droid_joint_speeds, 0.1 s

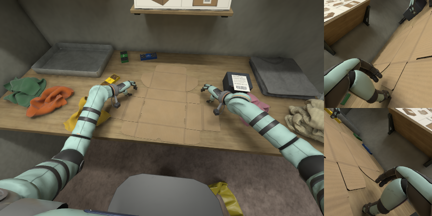R joints 36 42 -39 86 47 -28 19, 599 -177 827, 37 21 -91, 79 45 42, 53, tips 13 7 105, 18 72 106, 3 72 105. L joints 26 20 1 80 71 -55 -27, 599 227 821, 35 -23 -91, -76 49 -42, 29, tips 11 -19 105, 18 -61 105, 3 -61 105. Torso joints 259. Base. Head 6 49. Camera 124 7 1374, 56 6 -82, 10 -100 -1

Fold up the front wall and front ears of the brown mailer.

[0.00, 0.00, 0.00, 0.00, 0.01, 0.01, 0.00, 0.34, 0.000, 0.000, 0.000, 0.000, 0.000, 0.000, 0.000, 0.000, 0.000, -0.05, -0.13, -0.06, 0.16, -0.35, 0.06, 0.25, 0.61, 0.009, -0.002, -0.002, 0.000, 0.000, 0.000, 0.000, 0.000, 0.000, 0.000, 0.000, 0.000, 0.00, 0.00, 0.00]
